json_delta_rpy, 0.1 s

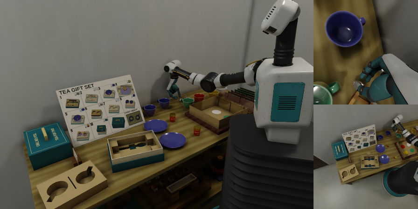R 516 -522 47, -57 -1 -82, 82 2 -57, 13, tips 16 33 125, 23 61 126, 6 61 125, -10 40 66, -22 39 59. Base. Camera 251 887 673, 26 -86 -43, -96 -27 -3

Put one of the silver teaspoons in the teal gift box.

{"arm": {"rotation": {"roll": -0.2, "pitch": 0.1, "yaw": -0.1}}}
